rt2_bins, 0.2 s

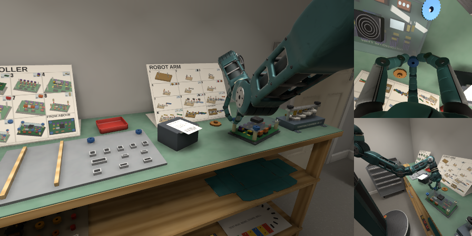R 555 -281 73, 1 0 -100, 5 100 0, 20, tips 0 -18 152, 17 10 152, -15 9 153. Base. Camera -7 290 365, 83 -43 -36, -45 -89 3

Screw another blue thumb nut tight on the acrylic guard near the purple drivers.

0 128 128 128 128 127 50 246 128 129 128 125 127 127 129 128 128 128 128 128
